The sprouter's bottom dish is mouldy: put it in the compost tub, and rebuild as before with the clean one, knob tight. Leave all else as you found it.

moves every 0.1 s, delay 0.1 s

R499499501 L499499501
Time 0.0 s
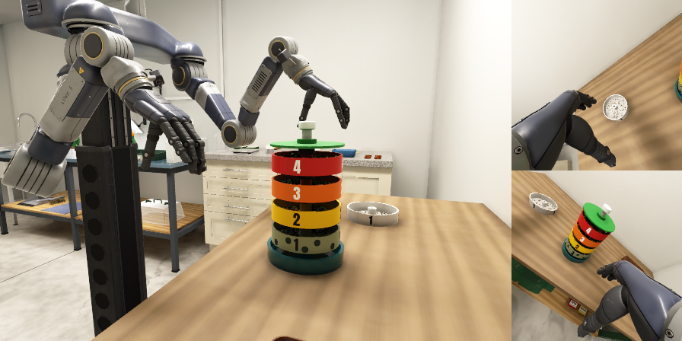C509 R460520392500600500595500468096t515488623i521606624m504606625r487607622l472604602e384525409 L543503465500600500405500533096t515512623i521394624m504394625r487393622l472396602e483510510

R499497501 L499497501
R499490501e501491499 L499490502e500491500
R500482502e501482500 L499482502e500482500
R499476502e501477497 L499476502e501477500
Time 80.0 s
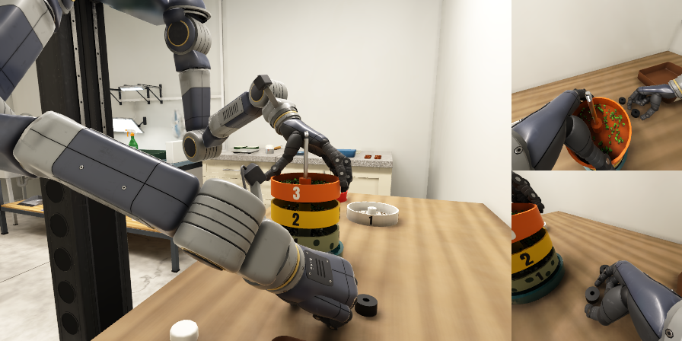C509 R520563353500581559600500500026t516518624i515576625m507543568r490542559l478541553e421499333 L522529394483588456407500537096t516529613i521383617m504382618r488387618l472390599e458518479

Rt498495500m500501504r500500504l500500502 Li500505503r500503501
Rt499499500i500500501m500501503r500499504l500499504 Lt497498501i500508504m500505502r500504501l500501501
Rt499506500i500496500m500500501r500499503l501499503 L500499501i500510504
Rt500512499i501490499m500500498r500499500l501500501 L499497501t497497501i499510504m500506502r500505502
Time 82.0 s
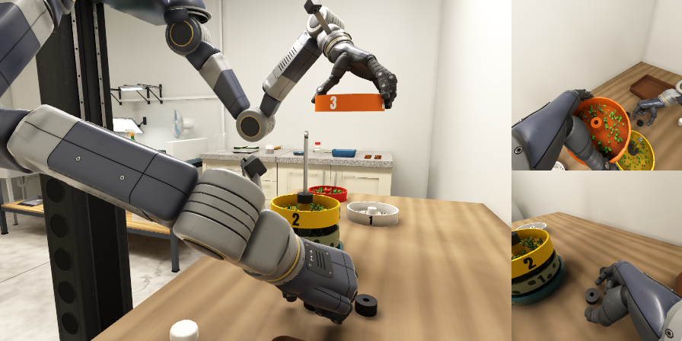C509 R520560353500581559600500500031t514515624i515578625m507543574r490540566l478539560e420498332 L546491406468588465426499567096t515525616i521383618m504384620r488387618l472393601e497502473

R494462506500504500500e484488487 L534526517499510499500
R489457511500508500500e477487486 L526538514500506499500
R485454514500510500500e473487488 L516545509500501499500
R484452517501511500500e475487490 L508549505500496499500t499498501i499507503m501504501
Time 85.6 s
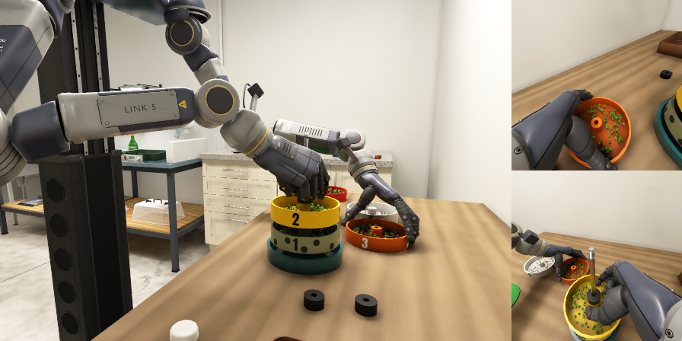C509 R522534394522581554593500463028t515517624i515576625m507543574r490540566l478539560e416505340 L564561414470588464423500564096t516524616i520383618m504384620r487388619l472393601e488508476

L499500500
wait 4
R499500500
Lt496498500i499507503
hold
hold
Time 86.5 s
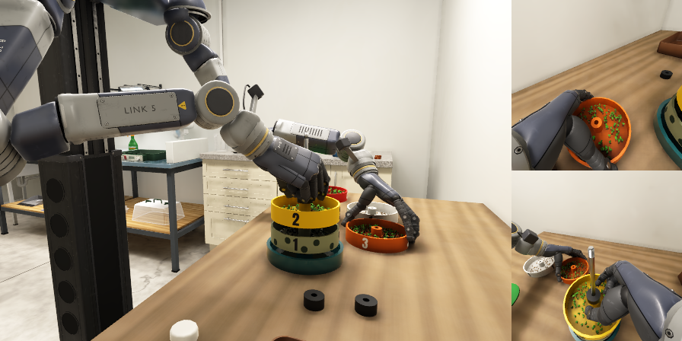C509 R522534394522581554593500463028t515517624i515576625m507543574r490540566l478539560e416506340 L564561414470588463423500564096t516524616i521383618m504384620r487388619l472393601e488508476

R499501500t500504500i500495500 Lt499499501i500503502m500502501r501503501
R499502500 Lt501500500i499500500m500501500r500501500
Rt500504500i500495500 Lt501501499i500499499m500499499r500499499l500498499
Rt500504500i500494500 Lt500503498i500498498m500497498r500497498l500497498
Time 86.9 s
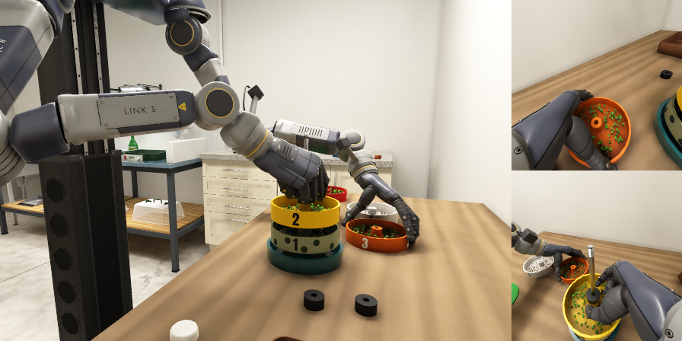C509 R522535394522581554593500463024t515520624i515573626m507543574r490540566l478539560e416506341 L564561414470588463423500564096t516525616i521381617m504383620r487387618l472393601e488508476

Rt500504500 Lt498504497i500497497m500496497r500496497l500496497
Rt500504500i500494500 Lt499507494i500492493m500492493r500493494l500490491
Rt500504500i500494500 Lt499509491i500489490m500489490r500485488l498486487
Rt500505500i500497500 Lt500507493i500492492m500491492
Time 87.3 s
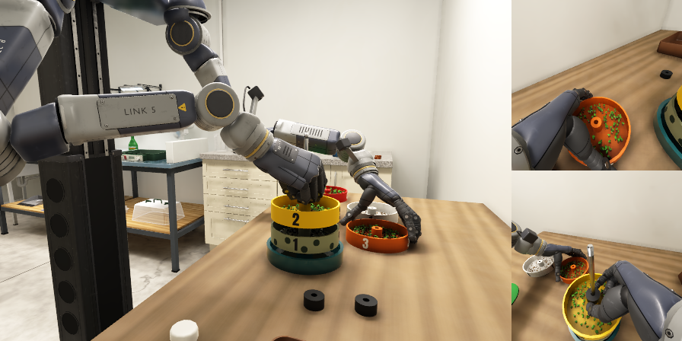C509 R522535394522581554593500463017t515524624i515567626m507543574r490540566l478539560e416506341 L564561414470588464424500564096t515530613i521378614m504378616r487382615l472390598e488508476

Rt501504499i501495499l501500499 Li500496496
Rt501509498i502490497m500500498r500500498l501501498 Ll499495494
R499495501t501514496i502485495m500500497r500500497l501500497
R499488501i502485495m500500497
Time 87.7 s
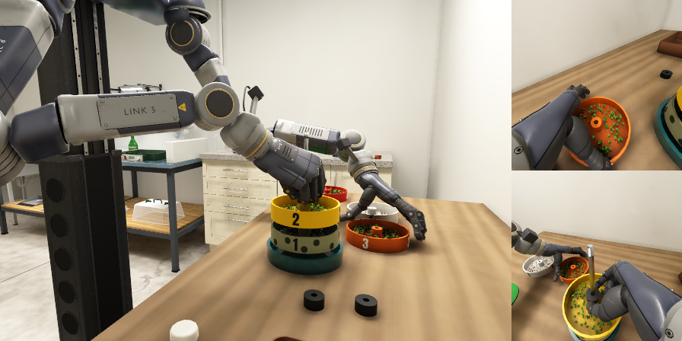C509 R522535394522581554593500463015t515525624i515566626m507543574r490540565l479539559e416506341 L564561414470588464424500564096t515537606i521370606m504370608r487369605l470377586e488508476

R498477501t502515496i502484495m500500497r500500497l501500497 Li500501501
R498467501t502512497i502487496m500500497r500500497e512492489
R499461501t501508499i501491498m500500497l501500497e517488486
R499458501t501506499i501492498m500500497r500500497l500500498e519487486
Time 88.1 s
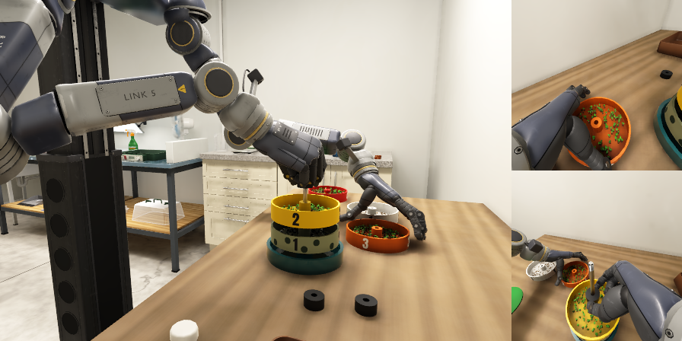C509 R522525393522581554593500463013t515526624i515565625m507544570r490540562l479539556e418504338 L564561414470588464424500564096t515537606i521370607m504369608r487369604l469375583e488508476

R499457501m500500497l500500498e520485487
R499457501m500500497r500501498l500501499e522483487
R498457500m500501498l500501499e522481486
R497459497500498500500t501507498e518480485
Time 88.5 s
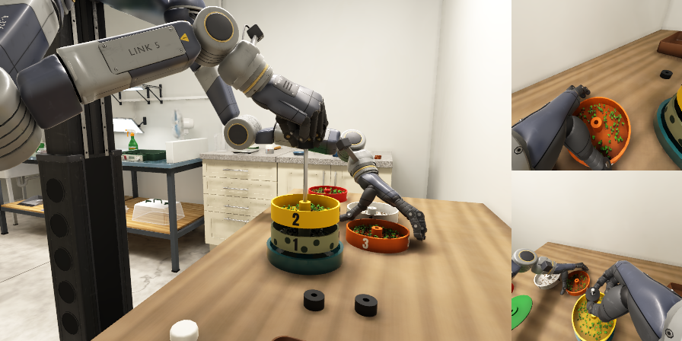C509 R522507393522581554593500463014t515526624i515566625m507544566r491540559l479540553e427497332 L564561414470588464424500564096t515537606i521371607m504369608r487369604l469375583e488508476

R491468484501494500500r499502499l500501499e499482482 L499497501
R485479470500489500500 L498494500
R481491459500485500500t500509498i501490498m500500499 L498487500
R479502456500484500500t500507499i501493499 L498479500
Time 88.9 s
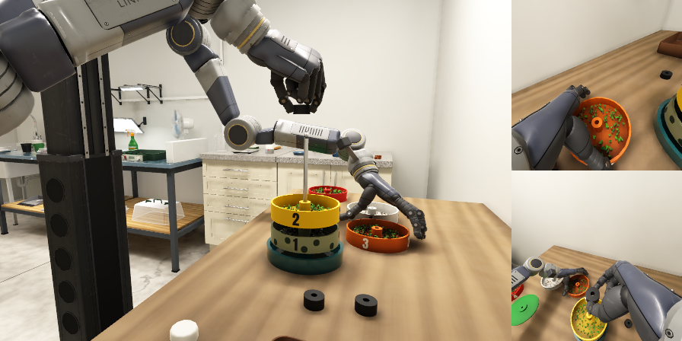C509 R518493387517581556596500471015t515525624i515565625m507544565r490542558l479541552e427489325 L564560414469588464423500564096t515537606i521371607m504369608r487369604l469375583e488509476

R480516460501486500500 L497471501500499500500
R483529468501487500500t501509499i502491498 L493466503500498500500
R488540479500490500500t501508499i502492498 L482466508500494500500
R493546487499494500500t501509498i502490497r500500499e484515515 L469469512500491500500
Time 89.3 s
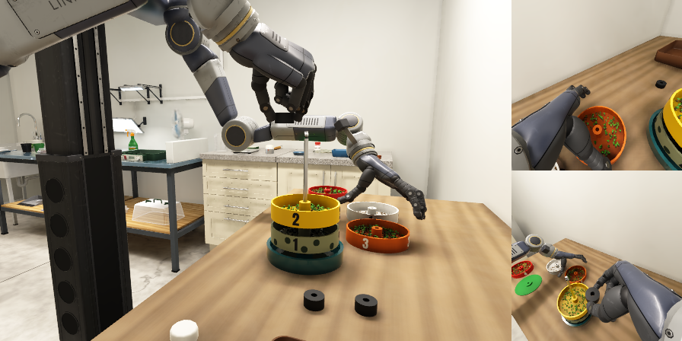C509 R510499369504581559600500492015t515525624i515565626m507544564r490542558l479541552e412492324 L562548415470588463422500563096t515537606i521371607m504369608r487369604l469375583e486510477

R494549491499496500500t501511497i501489496l500501499e487514515 L460474514500489500500
R494549492499496500500t501513497i501488497m500501499r500501499e491515516 L456477514500488501500
R495549492499496500500t501514496i501487496r500501499e494514516 L454480508500488501500
R496549491499496500500t501516496i502486496e497511514 L455482498500489501500
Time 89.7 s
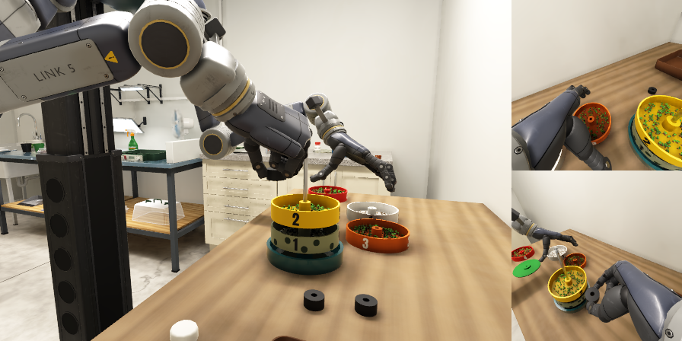C509 R507521364500581559600500500014t515526624i515565625m507545564r490542557l478542552e405499332 L547536420477588459413500549096t515537606i521371607m504369608r487369604l469375583e467516480

R496550491500497500500e499510512 L460487483500492501500
R495549492500497500500t501515496e501509511 L467493472500496500500
R496543493499497500500e503507509 L476498468500498500500
R497535495499497500500e505505506 L483501469
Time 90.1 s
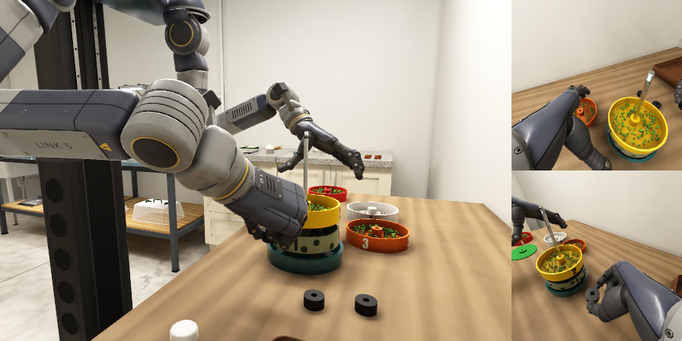C509 R505543360496580559600500506014t515526624i515565625m507545563r490543556l478542551e404504338 L530530413483588457407500538096t515537606i521371607m504369608r487369604l469375583e453518481

R498524497e505503504 L490501477
R498514498499499499500e503501502 L494500486
Rt501512497i502487496r500500499 L496500495
R499501501500500500500t501508499i501492498
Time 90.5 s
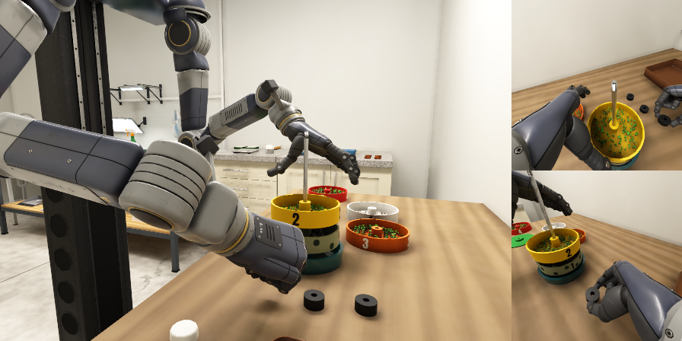C509 R504555358495581559600500509014t515526624i515565625m507545563r490543556l478542551e406505340 L525531402483588457407500537096t515537606i521371607m504369608r487369604l469375583e454518480

Rt501506499i501493499r499500500
Ri501493498m499499501r500500501l500499501
hold
Rm500499502
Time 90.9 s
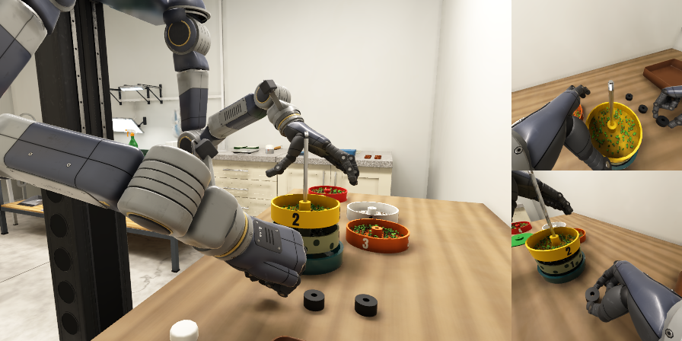C509 R504556358495581559600500509015t515525625i515565626m507545563r490543556l478542551e406505340 L525531402483588457407500537096t515537606i521371607m504369608r487369604l469375583e454518480

hold
L500500501
hold
R500499501 L499500501
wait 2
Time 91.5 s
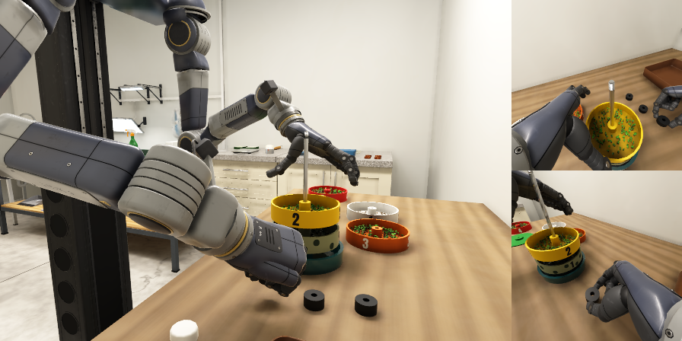C509 R504555358495581559600500509014t515525625i515565625m507544565r490543557l478541552e406505340 L525531402483588457407500537096t515537606i521371607m504369608r487369604l469375583e454518480

R499503501 L497500496
R499509501 L495502491
R499513501 L494505486
R499515501 L493508484
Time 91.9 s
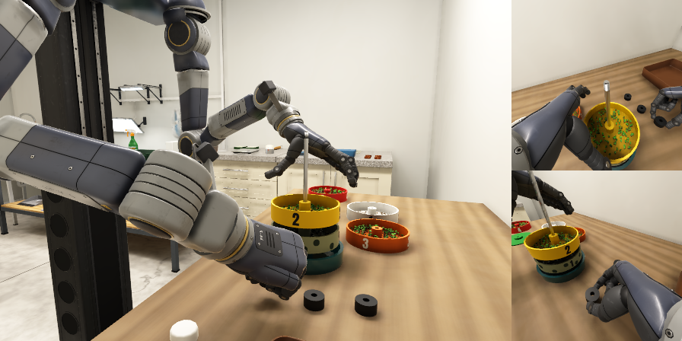C509 R504557358495581559600500509014t515525625i515565625m507544565r490543557l478541552e407505340 L524532400482588457407500537096t515537606i521371607m504369608r487369604l469375583e455518480

R499512501 L494513488
R500507501 L496515494
R500503501 L497514498
L498511500
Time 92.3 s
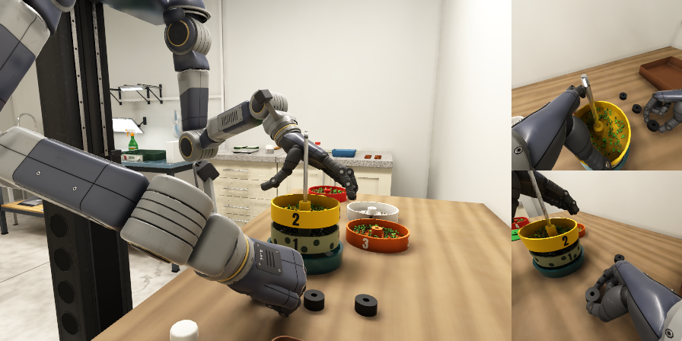C509 R504563358495581559600500509014t515525625i515565625m507544565r490543557l478541552e408506342 L522537394482588457407500537096t515537606i521371607m504369608r487369604l469375583e455518480

L499507501
R499500501t499508498r500499501
Rl501500500
Ri501492498m500500499
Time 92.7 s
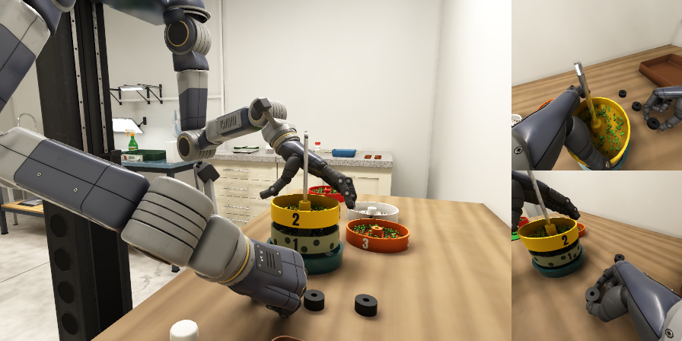C509 R504563358495581559600500509014t515526625i515565625m507544565r490542558l478541552e408506342 L521540394483588457407500537096t515537606i521371607m504369608r487369604l469375583e453518481

Rt500507499i501493499r500501499 Lt500496504i500504504m500504504r500504504l501504505
Rt500502500i500498500m500501500l499500500 L499500501t500488510i500512510m500512510r500512510l503510511
Rt500499500i500501500m500500501r500500499 L499502501i500512510m500512510r500512510l502510511
Rt500498500i500502500r500499500 Lt500490507i500514509m500513509r500513509l501511510
Rt500496500i500503500 L500500501t500499502i500510506m500513508r500513508l500512509
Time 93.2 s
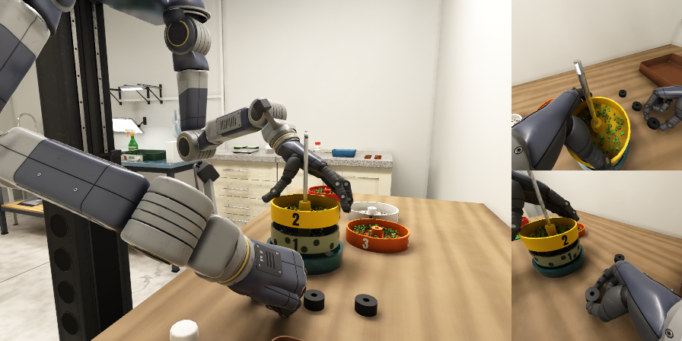C509 R504563358495581559600500509016t515525625i515566626m507545565r490543557l478541552e408506342 L521541394483588457407500537096t515529613i521379615m504379616r487378613l472383592e453518481

Rt500495500i500504500l501500500 Lt500504496i500503502m500505503r500506504l500507506
Rt500491500i500510500m500500502r500500503l501500501 Lt500500499i500503501m500499498l500501501
Rt499491500i500511500m499500506r500499504l502498503 Lt500494502i499504501m500498497
Ri500511499m499499507r500499503l501498504 Lt500489506i499505502m500499498
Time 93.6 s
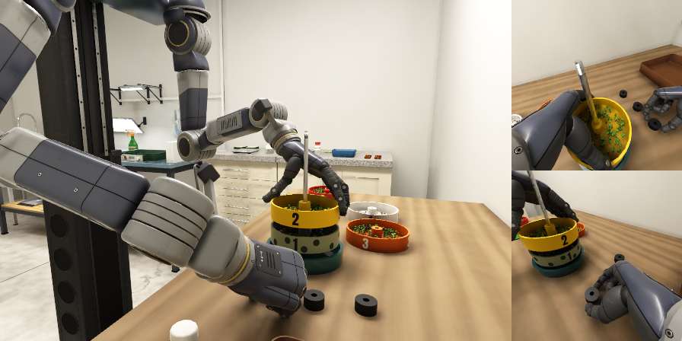C509 R504563358495581559600500509022t516520625i515570625m507544566r490542558l478541552e408507342 L522541394483588456407500537096t516532611i521383618m504384621r487387619l471392600e453518481

Rt499496499m500500506r500498504l501498503 Lm500503500
Ri500501500r500498503l500499503 Lt499491504i499510505m500507503r501503501l501504502
Ri500497501m500500502r500499503 Lt497495502i499513505m500508503r501505501
Rt499501500r500500502 Li499514506
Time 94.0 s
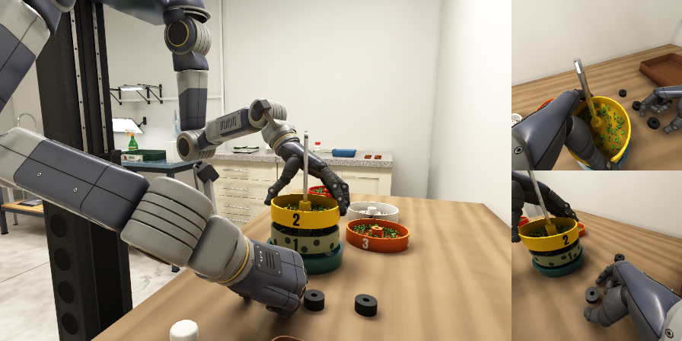C509 R504563358495581559600500509033t515514624i515580625m507544573r490540563l479538556e408507342 L521541394483588457407500537096t517523617i521381617m504382618r487386618l472391599e453518481

Rt500504501r500501503l500501502 L500499500t496497501m501508503
Rt500505500i500496499r500501502 L499497500i499511505r501503501
Rt501510500i501491499m500500498r500501499l500501500 L499492500
Rt500514498i501487498m500500497r500500497l501500497 L499485500
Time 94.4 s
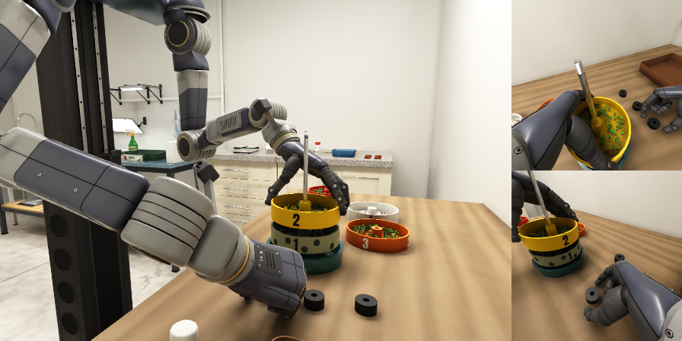C509 R504563358495581559600500509029t515516624i515577626m506543574r490540566l478539559e408507342 L521540394483588457407500537096t516523617i521382618m504383620r487386618l472395601e453518481

Rt499500500i499502500m500500501r500500501l500500501 L499474501i499512505
Ri499506501r500500502 L499464501
Rt499492501i499508501l500500502 L500458501
Rt500494501 L499456501
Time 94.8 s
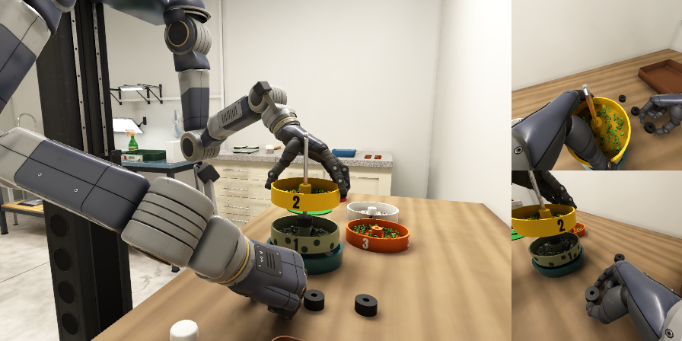C509 R504563358495581559600500509021t515522624i515573625m506543574r490540566l478539559e408507342 L521530394483588456407500537096t515523617i522382618m503383620r487386618l472395601e457518479

L499456500t497498500r501504501
L500455500e534493490
Rt499498500 L500455501
L500456502500501500500
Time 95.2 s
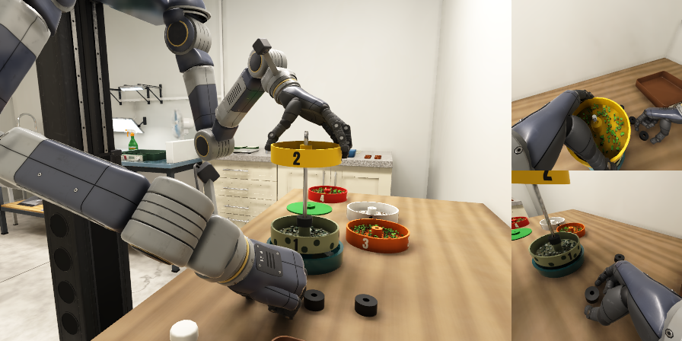C509 R504563358495581559600500509028t516517625i515576625m506543575r490540566l479539559e408507342 L521511394483588456407500537096t515523617i522382618m503383620r487386618l472395601e469516475

L499458508500504500500
L500463518500506500500
L502477532500511500500
R499499501 L503491543500516500500
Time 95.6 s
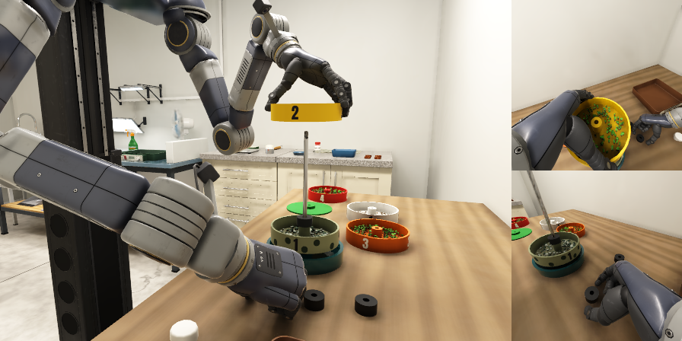C509 R504563357495581559600500509028t516517624i515576625m506543575r490540566l479539559e408507342 L522493398481588457409500541096t515523617i522382618m503383620r487386618l472395601e483510471

R499494501t498500500 L503498548499518500500
R499488501 L503500548500518500500t497499500m502508502
R500479501t500501500 L503505547500518500500
R500471502500501500500t501501500e494494492 L502513546500518501500
